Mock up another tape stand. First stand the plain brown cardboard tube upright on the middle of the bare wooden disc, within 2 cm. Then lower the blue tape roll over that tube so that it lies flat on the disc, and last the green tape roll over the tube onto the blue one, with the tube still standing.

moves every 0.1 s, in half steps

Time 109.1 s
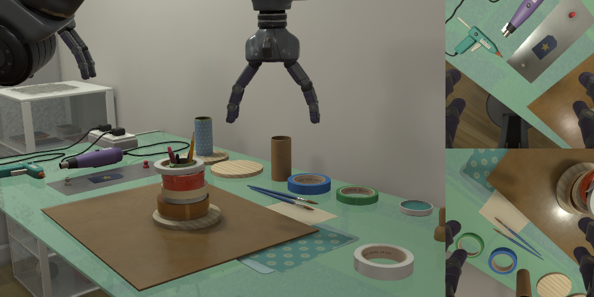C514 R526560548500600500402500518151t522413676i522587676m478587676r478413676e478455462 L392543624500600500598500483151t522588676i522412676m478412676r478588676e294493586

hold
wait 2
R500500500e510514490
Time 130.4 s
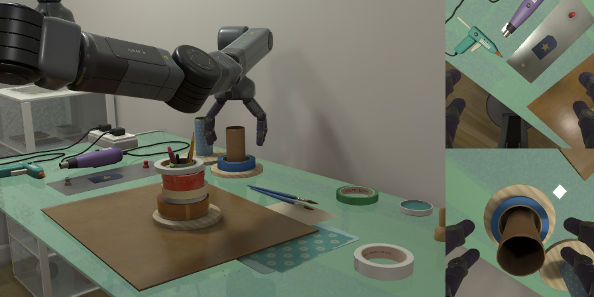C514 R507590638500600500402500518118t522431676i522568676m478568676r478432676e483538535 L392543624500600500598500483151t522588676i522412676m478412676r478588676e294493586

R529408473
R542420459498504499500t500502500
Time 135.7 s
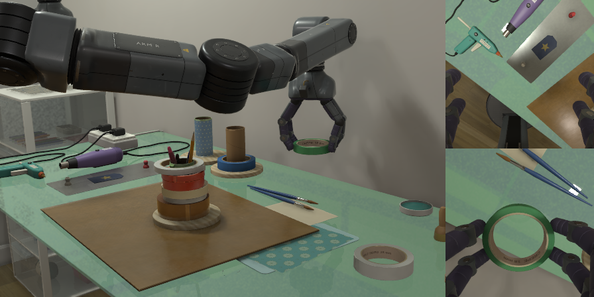C514 R551587597500600500406501534083t522447676i522550676m478548676r478448676e501534504 L392543624500600500598500483151t522588676i522412676m478412676r478588676e294493586

R430474566
R429474568
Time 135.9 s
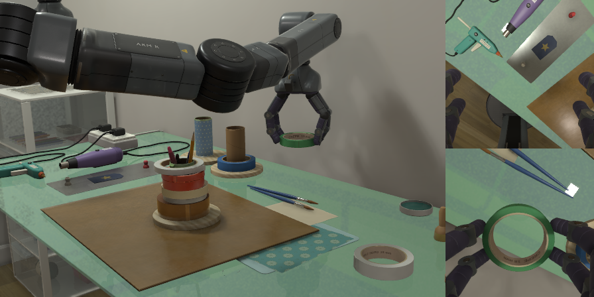C514 R544584604500600500406500534083t522447676i522550676m478548676r478448676e499534508 L392543624500600500598500483151t522588676i522412676m478412676r478588676e294493586

R427474567
R427474567
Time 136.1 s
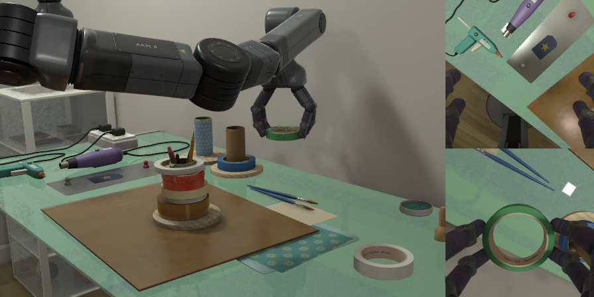C514 R536581612500600500406500534083t522447676i522550676m478548676r478448676e497534514 L392543624500600500598500483151t522588676i522412676m478412676r478588676e294493586

R430474566
R430474566
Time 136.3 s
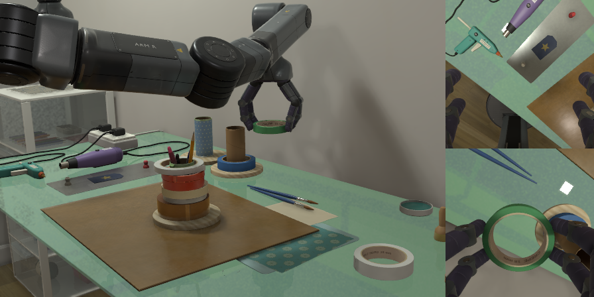C514 R528579619500600500406500534083t522447676i522550676m478548676r478448676e495534519 L392543624500600500598500483151t522588676i522412676m478412676r478588676e294493586

R430474566
R429476568
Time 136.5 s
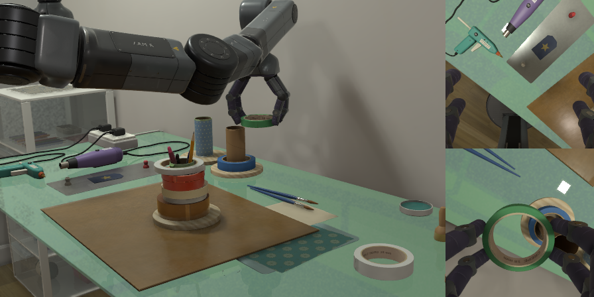C514 R520576626500600500406500534083t522447676i522550676m478548676r478448676e491533526 L392543624500600500598500483151t522588676i522412676m478412676r478588676e294493586

R431480564
R440494556
